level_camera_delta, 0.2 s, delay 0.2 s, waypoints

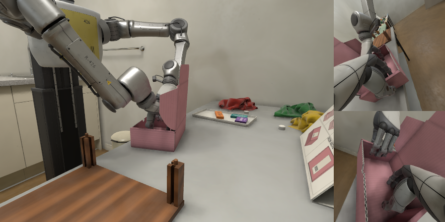R -22 258 648, 0 100 0, 81 0 59, 50, tips 13 19 134, 25 86 135, 7 84 135, -12 84 131. L -21 225 805, -2 100 -5, 25 5 97, 28, tips 15 -29 134, 25 -73 135, 7 -73 135, -12 -73 131. Base. Camera 1037, 0 24 97, 100 -1 0

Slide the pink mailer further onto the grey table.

R500450500500499501506t499495500i500501500m500503500r500505501 L501500501499500500482t502491500i500509500m500510500r500510500 B500500500
